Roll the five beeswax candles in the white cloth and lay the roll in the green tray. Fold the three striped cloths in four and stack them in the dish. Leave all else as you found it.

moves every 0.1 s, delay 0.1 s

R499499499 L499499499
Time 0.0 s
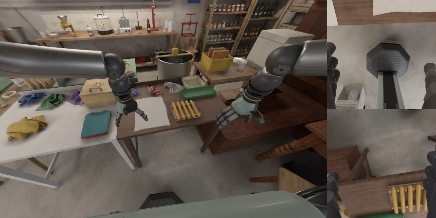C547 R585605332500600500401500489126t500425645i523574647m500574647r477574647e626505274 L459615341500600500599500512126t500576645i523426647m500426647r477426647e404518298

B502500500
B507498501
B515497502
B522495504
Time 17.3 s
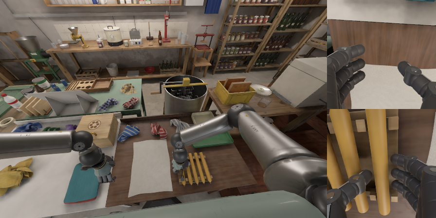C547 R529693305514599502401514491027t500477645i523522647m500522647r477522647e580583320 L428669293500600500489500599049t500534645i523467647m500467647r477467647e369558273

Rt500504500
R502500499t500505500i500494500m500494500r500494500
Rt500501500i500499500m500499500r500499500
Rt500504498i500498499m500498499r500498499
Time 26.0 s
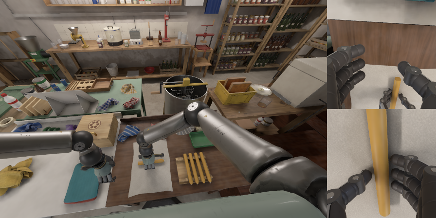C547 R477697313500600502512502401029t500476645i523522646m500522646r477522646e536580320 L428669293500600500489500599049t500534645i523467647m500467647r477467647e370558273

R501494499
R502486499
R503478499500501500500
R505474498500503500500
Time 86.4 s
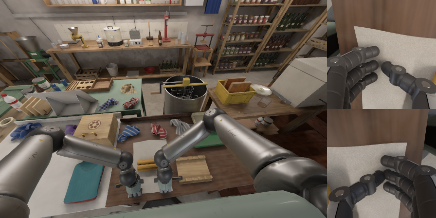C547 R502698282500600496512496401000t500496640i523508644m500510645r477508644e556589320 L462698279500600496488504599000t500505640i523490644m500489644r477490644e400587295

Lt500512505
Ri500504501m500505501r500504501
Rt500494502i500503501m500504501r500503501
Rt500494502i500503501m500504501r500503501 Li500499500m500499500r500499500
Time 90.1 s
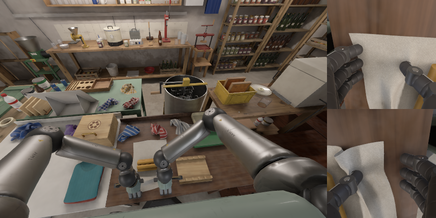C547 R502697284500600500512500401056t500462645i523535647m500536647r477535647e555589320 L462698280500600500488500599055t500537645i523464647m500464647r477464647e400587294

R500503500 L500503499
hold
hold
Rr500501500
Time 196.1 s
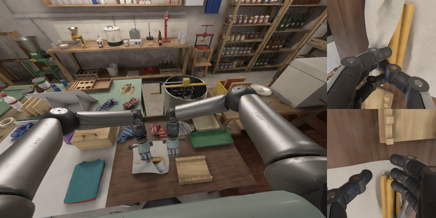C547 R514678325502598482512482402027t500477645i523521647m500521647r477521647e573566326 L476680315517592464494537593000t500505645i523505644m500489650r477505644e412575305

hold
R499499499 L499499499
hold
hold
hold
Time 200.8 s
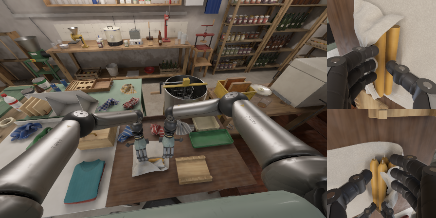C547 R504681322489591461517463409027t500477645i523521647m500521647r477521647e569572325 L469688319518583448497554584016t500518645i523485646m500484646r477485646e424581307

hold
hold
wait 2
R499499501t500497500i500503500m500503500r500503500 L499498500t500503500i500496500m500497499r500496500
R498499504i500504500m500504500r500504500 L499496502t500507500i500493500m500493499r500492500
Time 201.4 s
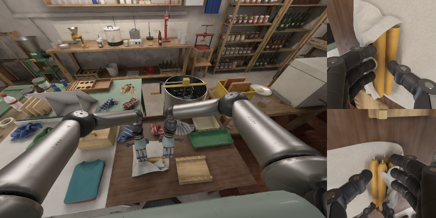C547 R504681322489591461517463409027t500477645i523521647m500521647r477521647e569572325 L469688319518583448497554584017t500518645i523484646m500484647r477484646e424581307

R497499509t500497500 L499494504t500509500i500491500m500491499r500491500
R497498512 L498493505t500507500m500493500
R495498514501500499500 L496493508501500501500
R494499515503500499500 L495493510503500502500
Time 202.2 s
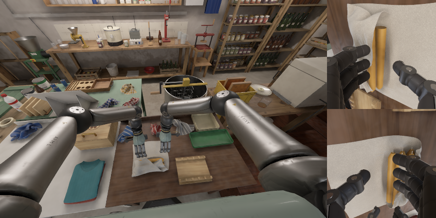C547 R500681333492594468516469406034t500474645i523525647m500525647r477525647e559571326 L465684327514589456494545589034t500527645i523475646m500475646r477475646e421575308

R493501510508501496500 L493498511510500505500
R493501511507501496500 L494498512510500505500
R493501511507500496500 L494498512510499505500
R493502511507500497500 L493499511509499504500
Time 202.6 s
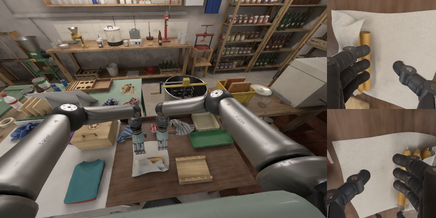C547 R496682339498598478513479403034t500474645i523525647m500525647r477525647e553570326 L462684333507595470490531595034t500527645i523475646m500475646r477475646e418572308

R493503512507500497500 L493501513509499504500
R493504512507500498500 L494503514509500503500
R494505512506500499500 L494504514509500502500
R495506512506500500500 L494506514508500501500
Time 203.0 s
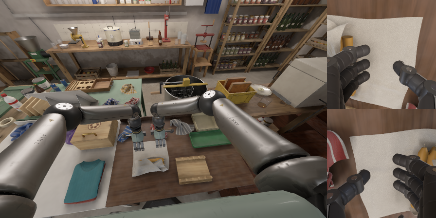C547 R493684344501599488513488402034t500474645i523525647m500525647r477525647e547571325 L459685340502599483488517598034t500527645i523475646m500475646r477475646e416571307

R495507512506500501500 L495507514507500501500
R495506511505500501500 L495506514507500501500
R496506510504500501500 L496505513507500501500
R497505509504500501500 L496505510506500501500
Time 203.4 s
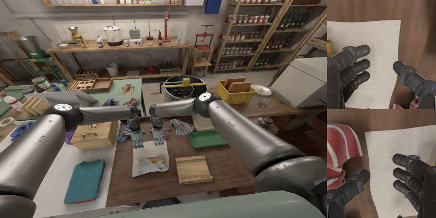C547 R491687350501600496512496401034t500474645i523525647m500525647r477525647e544573324 L456688346501600494488506599034t500527645i523475646m500475646r477475646e415572307

R498503507 L497504507505500500500
R499501504502500500500 L498502504503500500500
R500500501502500500500 L500500502
hold
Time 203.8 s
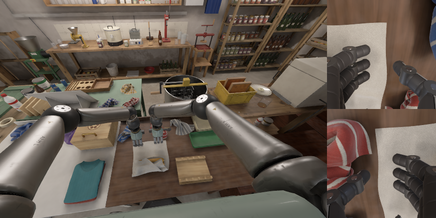C547 R490689353500600499512499401034t500474645i523525647m500525647r477525647e543574323 L455690350500600499488501599034t500527645i523475646m500475646r477475646e415573307

R501499499 L501499499
hold
hold
R501500498 L500500498
R501502497 L501501497
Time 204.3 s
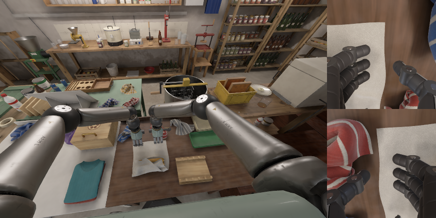C547 R489689353500600500512500401034t500474645i523525647m500525647r477525647e543574323 L455690350500600499488501599034t500527645i523475646m500475646r477475646e415573307

R501503496 L501503496501500500500
R501504495 L501504495
R502505494 L501504494
R502505494 L501505494
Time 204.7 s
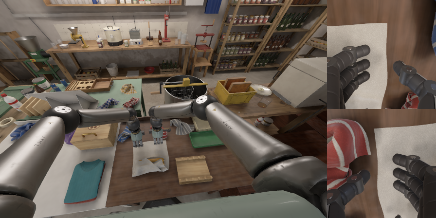C547 R490691352500600500512500401034t500474645i523525647m500525647r477525647e543575323 L455692349500600500488500599034t500527645i523475646m500475646r477475646e414574306

R502505494501501500500 L501506495
R502506494 L502506495
R501507494 L502506495
R501507496 L501506496
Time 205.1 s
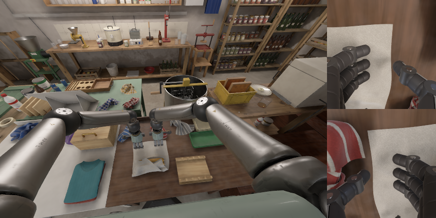C547 R490694350500600500512500401034t500474645i523525647m500525647r477525647e544577323 L455695347500600500488500599034t500527645i523475646m500475646r477475646e414576306

R501506497 L500506498e505502501
R501505498e495502498 L500505499501500500500
R500504499 L501503499
R500502500 L500503498
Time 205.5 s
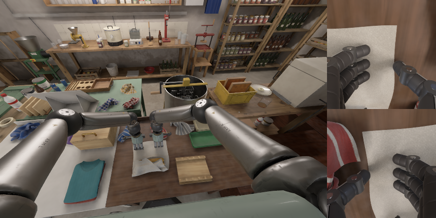C547 R490697349500600500512500401034t500474645i523525647m500525647r477525647e542578322 L455698346500600501488499599034t500527645i523475646m500475646r477475646e415577306

hold
R501499499
hold
hold
hold
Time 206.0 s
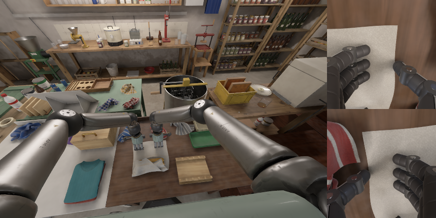C547 R490697349500600500512500401034t500474645i523525647m500525647r477525647e542579322 L455698346500600501488499599034t500527645i523475646m500475646r477475646e415577306

R501501499 Li500500501
R501502499 L501501499
R500502498 L501502499m500500501
R500503499 Lr500499501
hold
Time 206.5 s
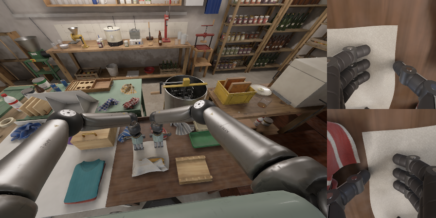C547 R490698350500600500512500401034t500474645i523525647m500525647r477525646e541579322 L455698347500600501488499599034t500527645i523475647m500475646r477475646e416578306

Rm500501500
hold
Lr500499500
hold
Lm500499500
Rr500501501
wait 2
R501503498t500502500 Lt500498500i500501500m500501500r500501500
Rt500505499i500498500m500498500r500499500 L500502498t500495499i500503500m500502500r500502500
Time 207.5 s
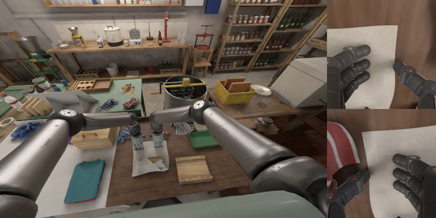C547 R490698350500600500512500401034t500474645i523525647m500525646r477525646e541579322 L455698347500600500488500599034t500527645i523475647m500475646r477475647e416578306

R501502497t500502500i500499500m500499500 L501502497t500497500m500503500r500503500
R501502497m500500501 Lt500497499m500501500r500501500
R501502497t500504499i500498500m500499500r500499500 L500502498t500494498i500504499m500503499r500503499
R501502496t500501500i500499500r500500501 L500502497t500490497i500506499m500505499r500505499
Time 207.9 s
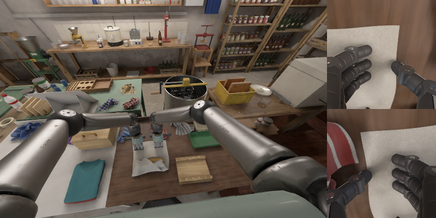C547 R490698349500600500512500401030t500476645i523523646m500523646r477523646e542579322 L455698346500600500488499599028t500523644i523478646m500478646r477477646e415578306

Rt500503500i500496500m500497500r500497501
R501502496m500497501r500497501 L501501497t500493498r500504499
Rt500504500i500496501m500497501r500497501 Lt500495499i500504500m500504500r500504500
R501503497t500501500i500501501m500501501r500501501 L500502498
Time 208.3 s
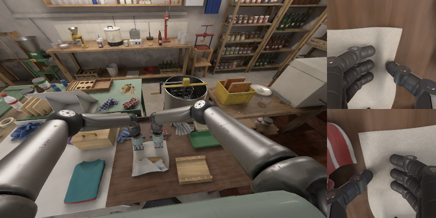C547 R490698348500600500512500401024t500478645i523520646m500519646r477519646e543579322 L455699345500600501488499599015t500515642i523483645m500482645r477482645e415578306

R501503497t500506499i500499500m500499500r500499500 L500502497t500497500i500503500m500503500r500503500
R501503497t500509497i500496499m500497499r500497499 Lt500497500i500503500m500503500r500503500
Rt500511496i500495499m500496499r500496499 L500502498t500497500
R501502498t500509497m500496499 Lt500497500i500502500m500502500r500502500
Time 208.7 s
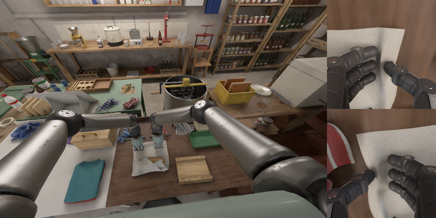C547 R490698347500600500512500401015t500484644i523516646m500516645r477516645e543579322 L456699344500600501488499599008t500511642i523487645m500486645r477486645e414578306

R501502499t500506498i500497499r500497500 Li500502500m500502500r500502500
R501502499i500498500m500497500 L500502500
Rt500502500 Lt500500501i500501501m500501501r500501501
Rt500500501 Lt500502501i500500501m500500501r500500501
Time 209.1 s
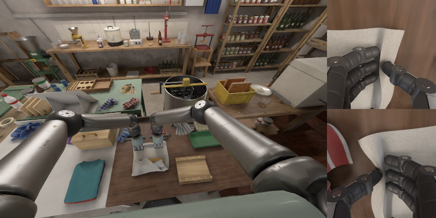C547 R490698347500600500512500401003t500491641i523512645m500512645r477513644e543579322 L456699344500600501488499599004t500510642i523489645m500488645r477488645e414578306

R501502500t500499501m500500501r500500501 Lt500503501i500499501m500499501r500499501
Rt500497502i500500501m500501501 Lt500503502i500499501m500499501
Rt500497502i500501501m500502501r500501502 L500503500t500504502i500498501m500498501r500498501
Rt500496502
R501503500
Rr500502501 L500502499i500498501m500498501r500498501
Rt500498501i500501501 Lt500504501
Rt500501500i500500501m500500501r500500501 Lt500501501i500500501m500500501r500500501
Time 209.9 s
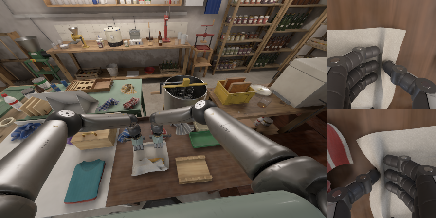C547 R490698347500600500512500401008t500488644i523513646m500513645r477513645e543579322 L456699345500600501488499599007t500512643i523488645m500488645r477488645e414578306

R501502499t500504498i500498500m500498500r500498500 Lt500497499i500502500m500502500r500502500
Rt500508497i500496499m500497499r500497499 L500502499t500494497i500503499m500503499r500503499
Ri500496499m500497499r500497499 Lt500493497i500504499m500503499r500503499
R501501500 L500501500t500495498m500503499r500503499
Rm500498500r500498500 L500500500m500502500
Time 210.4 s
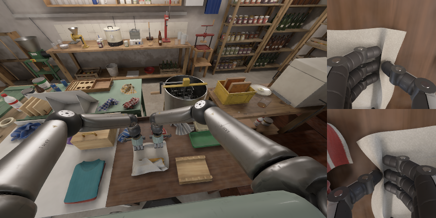C547 R490698347500600500512500401000t500493642i523510645m500511645r477510644e543579322 L456699344500600501488499599000t500507641i523491644m500490645r477490645e414578306

Rt500503499i500498500m500497500
hold
Lt500497499i500501500m500503500
Rt500504499i500499500r500498500
Rm500496499 Lr500501500
L500500499
R502499498i500499500r500498500 L500499499i500501500
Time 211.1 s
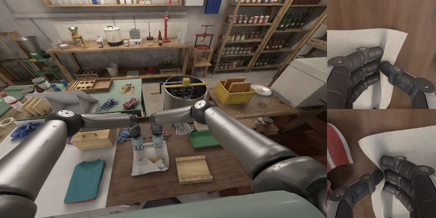C547 R490698347500600500512500401000t500494642i523507645m500511645r477508645e543579322 L456699344500600501488499599000t500507641i523493644m500490645r477492644e414578305

R502497498t500505498m500495499 L500496498t500497499
R501494497501500501500i500499500 L501494497r500501500
R501491496i500499500r500499500 L501491496501500500500m500504499
R501490496501500500500i500499500 L501490496502500501500t500497499
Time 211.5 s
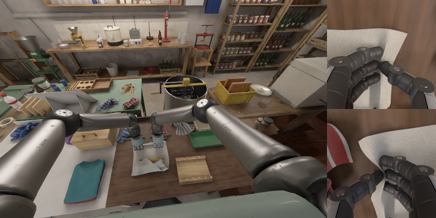C547 R491696346499600501512501401000t500494642i523506645m500511646r477507645e545577323 L456696343500600501488499599000t500506641i523494644m500490646r477493644e412576305

R502490496501500500500i500499500r500499500 L500490496
R502491495501500500500t500505498m500494499 L500490495501500500500i500501500
R502491496502500500500 L501490496r500501500
R501490496 L501490496501500500500
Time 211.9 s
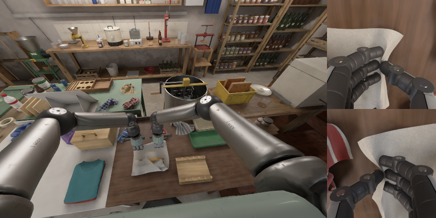C547 R491692345499600504512504401000t500494642i523506645m500511647r477506645e548575324 L456692342500600503488497599000t500506642i523494644m500490646r477493644e410574305

R501490496i500499500m500493498r500498500 L501491496501500500500t500497499
R501492496501500500500 L500492496501500500500m500505498
R501493497t500506498 L500493497t500496499
R501495497i500499499 L500495498
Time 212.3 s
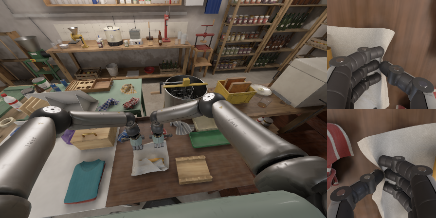C547 R491689343499600505512505401000t500494643i523505645m500511647r477506645e550572325 L456689340500600505488495599000t500506642i523494644m500490646r477494644e407572304

R501497499 L500497498r500501500
R501498499m500492497r500498499 Li500501500
Rt500506497i500499500 Lm500506498
hold
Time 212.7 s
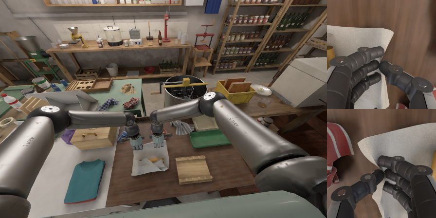C547 R491688343499600505512505401000t500495643i523504644m500511647r477505645e550572325 L456688340500600505488495599000t500505642i523495644m500489646r477494645e407571304

L501499499
Lr500502500
Lt500496498
R502500499 L501499500
Li500501500
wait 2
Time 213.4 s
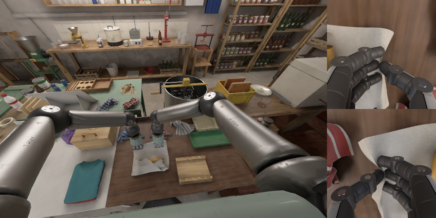C547 R491688343499600505512505401000t500495643i523503644m500511647r477505645e550572325 L456688340500600505488495599000t500505642i523496644m500489646r477495645e407571304

Lm500507498
Le500505499
Le495513494
R501499499 L501499499501500500500t500495498e492520490
Le494524489
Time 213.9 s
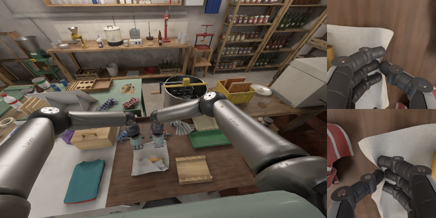C547 R491688343499600505512505401000t500495643i523503644m500511647r477505645e550572325 L456688340500600505488495599000t500505642i523496644m500490647r477495645e405576302

Le496524489
L500499499e498524489
L500499500e499523489
Le500523489
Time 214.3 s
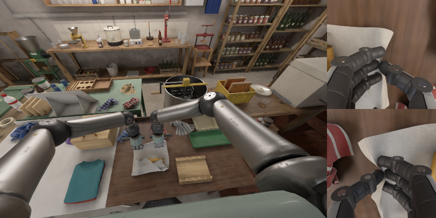C547 R491688343499600505512505401000t500495643i523503644m500511647r477505645e550572325 L456688340500600505488495599000t500505642i523496644m500489647r477495645e403586297

Le502523489
Le503520490
R501497498501500501500 L501497497
R501496496 L501495496501500501500
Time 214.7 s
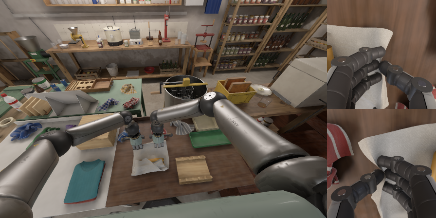C547 R491688343499600505512505401000t500495643i523503644m500511647r477505645e551572325 L456688340500600505488495599000t500505642i523496644m500489647r477495645e403594292

R502493495502500500500 L502493495502500501500
R502492493 L502492492502500500500e495495500
R501490492502500500500 L502490490502500500500e493489502
R500489491502499501500 L502488490502499501500e493486504
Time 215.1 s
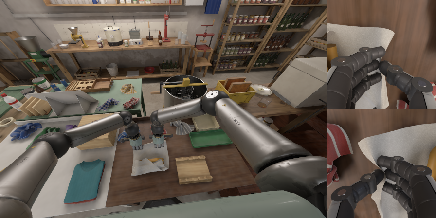C547 R492685341499600507512507401000t500495643i523503644m500511647r477505645e552570326 L457685338499600507488493599000t500505642i523496644m500489647r477495645e400591292

R500489491502499501500 L502489489502499501500e494487504
R501490491503500500500 L502489489503500500500e494490502
R501490490503500500500 L503490489503500500500e494490501
R501490488503500501500 L502491487503500500500e495489502
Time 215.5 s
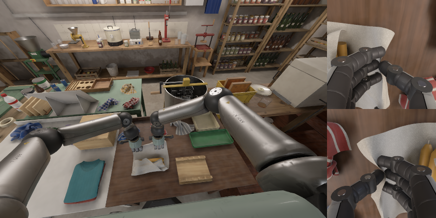C547 R492681338498599511513512401000t500495643i523503644m500511647r477504645e554567327 L457680334498599512487488599000t500505642i523496644m500489647r477495645e397586293

R502491487503500501500 L502491487503500501500i500501500e495493500
R503493486504500500500 L502492486503500501500e495497498
R502493486504500500500 L503492486504500500500
R502493486503500501500 L502493486504500500500
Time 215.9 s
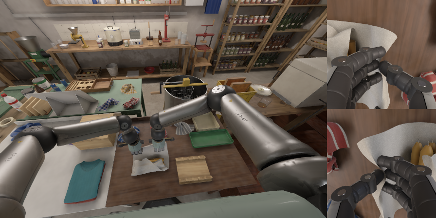C547 R492677332497599517513517402000t500495643i523503644m500511647r477504645e556566327 L458677328498599517488483598000t500505642i523497644m500489647r477495645e394584292

R502493487504500501500 L502493486504500501500r500501499e497494501
R502494486504500500500 L502494486504500501500e500489505
R502496485504500500500 L503496486503500501500
R503498485504500500500 L502498485503500500500
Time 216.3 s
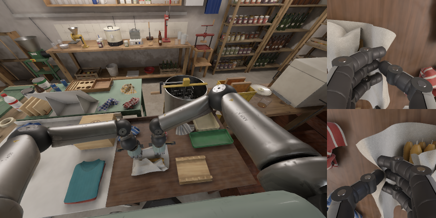C547 R493675327497597522512523403000t500495643i523503644m500511647r477504645e555565327 L459675323497597523488477597000t500505642i523497644m500489647r477496644e393581293

R503499485504500500500 L502498484504500500500
R502499484504500501500 L502498484504500501500
R502499484504500501500 L503499485504500501500
R502499485504500500500e490502499 L504499485504500500500e502498503
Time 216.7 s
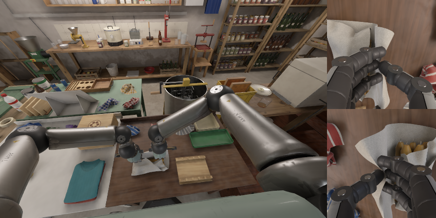C547 R494674321496596529512529405000t500495643i523503644m500511647r477504645e553566327 L460674316496596528488472595000t500505642i523497644m500489647r477496644e393583292

R502501485504500500500e488502498 L503501485504500500500e504494506
R502502485505500500500 L502502485505500501500e505499505
R503503485505501501500 L502503484505500501500
R503503486505500501500 L502503485505500501500
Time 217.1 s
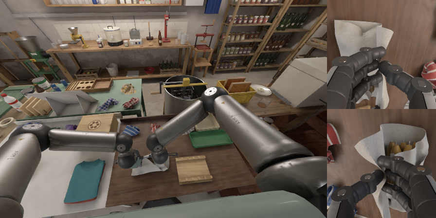C547 R495675315495594535512535407000t500495643i523503644m500511647r477504645e548569326 L460675310495594535488465593000t500505642i523497644m500489647r477496644e395583293

R502503485505500500500 L503503485505500501500
R502505485505500500500 L503504485505500500500e504515495
R502506487505500501500 L502506486505500500500e503517492
R502508488505500501500t500506497 L502508488505500501500
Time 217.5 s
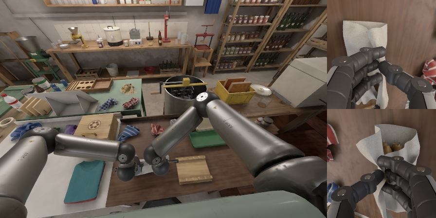C547 R495677309495591542511542410000t500495643i523503644m500511647r477504645e541573324 L461677304495591542489458590000t500505642i523497644m500489647r477496644e397589292

R502510489506500500500 L502509489506500501500
R502510490506500500500 L502510489506500501500e502517490
R502510491506500501500 L502510490506500501500e498517487
R502511491506500501500 L502511490506500501500e499509493
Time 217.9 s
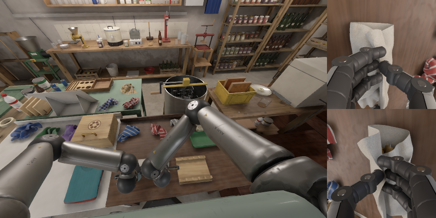C547 R496682305494587549511550414000t500495643i523503644m500511647r477504645e533581319 L461682300494587549490450586000t500505642i523497644m500489647r477496644e399597287

R501511492506500501500e481510489 L502510492505500501500e505500505
R501509494505500501500e478505489 L502508494505500500500e511494511
R501506497504500500500e481501491 L502506496504500500500e509494511
R501504498503500500500e486499494 L502504497502500500500e507496508
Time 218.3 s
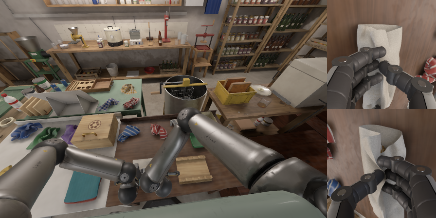C547 R496686303493583556510556418000t500495643i523503644m500511647r477504645e525584314 L462686298493582556490443582000t500505642i523497644m500489647r477496644e402597290

Re494499497 L501501498501500500500e505496505
hold
hold
hold
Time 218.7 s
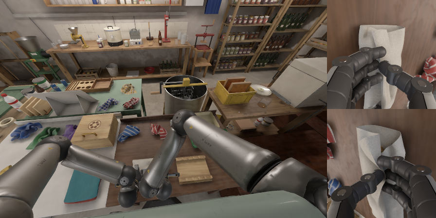C547 R496687302493582557510558419000t500495643i523503644m500511647r477504645e523584313 L462687297493581557490442581000t500505642i523497644m500489647r477496644e403596291

R501500499499500500500 L502499499499500500500
R501500498 L501500498498500500500
R501500498498500500500 L501500497498500500500
R501501497496500500500 L501500497497500500500
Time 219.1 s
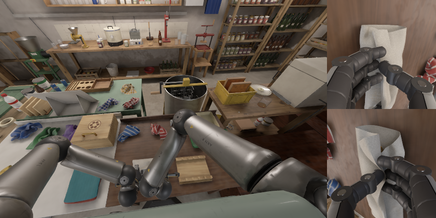C547 R496687302493583556510556418000t500495643i523503644m500511647r477504645e524583314 L462688297493583556490444582000t500505642i523497644m500489647r477496644e402596290

R502501497496500499500 L501501497496500500500
R502501497495500499500 L502501497495500499500
R501501497495500500500 L501501497495500499500
R501501497495500500500 L501501497495500500500
